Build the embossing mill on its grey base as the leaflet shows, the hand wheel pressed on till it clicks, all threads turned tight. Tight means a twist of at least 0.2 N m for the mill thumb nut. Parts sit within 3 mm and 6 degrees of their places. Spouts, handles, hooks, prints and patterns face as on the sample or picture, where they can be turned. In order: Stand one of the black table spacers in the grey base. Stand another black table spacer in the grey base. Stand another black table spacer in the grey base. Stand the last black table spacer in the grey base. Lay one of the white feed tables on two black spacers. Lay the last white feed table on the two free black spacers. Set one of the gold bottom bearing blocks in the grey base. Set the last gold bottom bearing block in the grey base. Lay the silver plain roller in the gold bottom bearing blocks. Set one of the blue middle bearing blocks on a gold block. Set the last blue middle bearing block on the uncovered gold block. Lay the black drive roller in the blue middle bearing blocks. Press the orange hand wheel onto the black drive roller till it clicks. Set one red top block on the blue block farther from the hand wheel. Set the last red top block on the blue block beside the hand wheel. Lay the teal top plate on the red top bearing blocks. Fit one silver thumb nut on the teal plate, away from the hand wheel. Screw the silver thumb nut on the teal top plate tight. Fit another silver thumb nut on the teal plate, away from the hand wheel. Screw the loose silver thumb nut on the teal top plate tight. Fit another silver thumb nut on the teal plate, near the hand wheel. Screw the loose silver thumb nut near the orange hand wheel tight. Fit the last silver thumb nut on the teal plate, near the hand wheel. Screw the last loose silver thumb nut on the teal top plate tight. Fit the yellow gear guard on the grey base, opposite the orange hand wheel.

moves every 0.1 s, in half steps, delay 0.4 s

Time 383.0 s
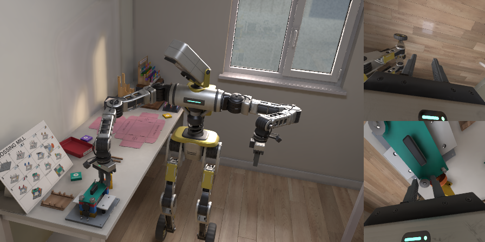C527 R423755560500600500409500541033e423687631 L604726578499600500475500403040e655680628

R500500500500392500500
R500500500499392502500
R500500500499390502500
R500500500500390500500e500494500
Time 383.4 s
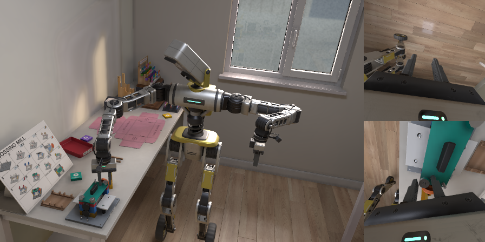C527 R423755560500600500408500460033e423687631 L604726578499600500475500403040e655680628

R500500500500392500500
R498500499500392500500
R500500500500392500500
R500500500499392502500
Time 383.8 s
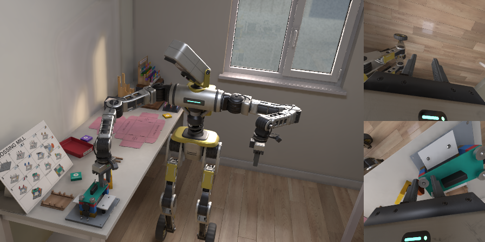C527 R423755560499600500459500409033e423687631 L604725578499600500476500403040e655680628

R500500500499390502500
R500500500500390500500e499496502
R500500500500392500500
R500500500500400500500
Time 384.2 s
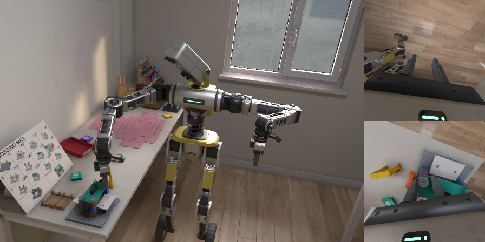C527 R423755560500600499539500408033e423687631 L604726578499600500475500403040e655680628

R500500500500438500500
R500500500500478500500
hold
hold
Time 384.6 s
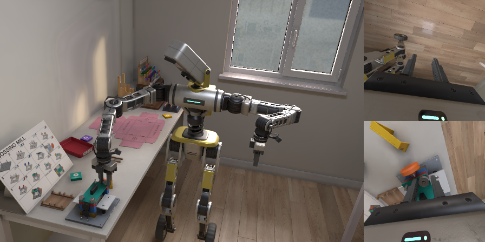C527 R423755560500600499597500474033e423687632 L604726578499600500476500403040e655680628

R500500500500500500480
hold
hold
hold
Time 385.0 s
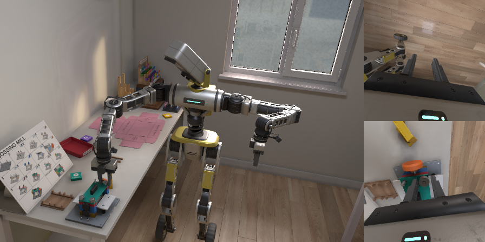C527 R423755560500600499599500484033e423688632 L604726578499600500476500403040e655680628

R500500500500508500500
R500500500500548500500
R500500500500588500500e500494500
R500500500500604500500
